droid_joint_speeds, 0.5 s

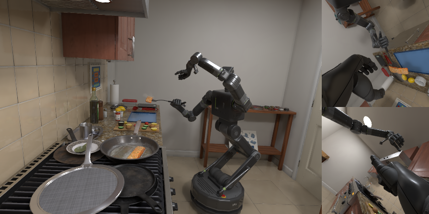R joints 24 32 -2 112 117 -56 -64, 451 -125 1029, 36 82 -43, 1 46 89, 0, tips 65 95 80, 23 47 56, 5 42 54, -12 40 51, -29 42 59. L joints 134 21 -93 57 -32 78 42, 542 -2 1324, 67 -62 -41, 73 46 50, 54, tips 15 -12 124, 21 -81 126, 4 -82 125, -13 -82 122, -28 -84 109. Torso joints 243. Base. Camera 1255 1422 1417, -37 -90 -22, -93 36 6

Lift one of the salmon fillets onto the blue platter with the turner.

[0.00, 0.00, 0.00, 0.00, 0.00, 0.00, 0.00, 1.00, 0.000, 0.000, 0.000, 0.000, 0.000, 0.000, 0.000, 0.000, 0.000, 0.000, 0.000, 0.000, 0.000, 0.000, 0.000, 0.00, 0.00, 0.00, 0.00, 0.00, 0.00, 0.00, 0.43, 0.000, 0.000, 0.000, 0.000, 0.000, 0.000, 0.000, 0.000, 0.000, 0.000, 0.000, 0.000, 0.000, 0.000, 0.000, 0.000, -0.027, -0.061, 0.000]
